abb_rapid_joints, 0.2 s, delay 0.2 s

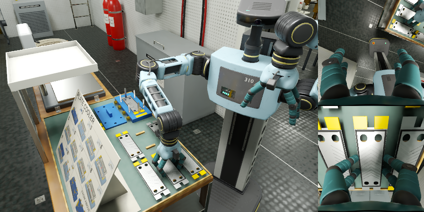R joints 97 25 -101 87 -84 83 81, 503 -77 32, 0 0 -100, -94 34 0, 51, tips 19 -33 131, 19 34 131, -19 34 131, -19 -33 131. L joints 156 39 -117 97 -40 104 -39, 372 176 341, 0 0 -100, 0 -100 0, 112, tips 19 66 131, 19 -66 131, -19 -66 131, -19 66 131. Torso joints 626. Base. Camera 969 270 710, -63 -53 -56, -63 77 -2
T_ROB_R: MoveAbsJ [96.6,25.1,-100.5,86.9,-83.8,82.7,81.0], vmax, fine, tool0;
T_ROB_R: g_MoveTo 50.7;
T_ROB_R: Set_thumb [18.6,-33.1,130.6];
T_ROB_R: Set_index [18.6,33.9,130.9];
T_ROB_R: Set_middle [-18.6,33.8,131.1];
T_ROB_R: Set_ring [-18.6,-33.2,131.0];
T_ROB_L: MoveAbsJ [156.3,39.5,-117.4,97.0,-40.1,104.0,-38.6], vmax, fine, tool0;
T_ROB_L: g_MoveTo 111.7;
T_ROB_L: Set_thumb [18.6,66.1,131.0];
T_ROB_L: Set_index [18.6,-66.1,131.0];
T_ROB_L: Set_middle [-18.6,-66.1,131.0];
T_ROB_L: Set_ring [-18.6,66.1,131.0];
Set_torso [626.5];
Set_base [0.0,0.0,0.0];

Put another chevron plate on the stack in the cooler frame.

T_ROB_R: MoveAbsJ [103.0,38.4,-97.4,98.9,-80.0,89.2,79.9], vmax, fine, tool0;
T_ROB_R: g_MoveTo 35.9;
T_ROB_R: Set_thumb [18.6,-23.4,128.9];
T_ROB_R: Set_index [18.6,17.1,128.0];
T_ROB_R: Set_middle [-18.6,17.1,128.1];
T_ROB_R: Set_ring [-18.6,-16.6,128.1];
T_ROB_L: MoveAbsJ [156.3,39.4,-117.4,97.1,-40.1,104.0,-38.6], vmax, fine, tool0;
Set_base [0.0,0.1,0.0];
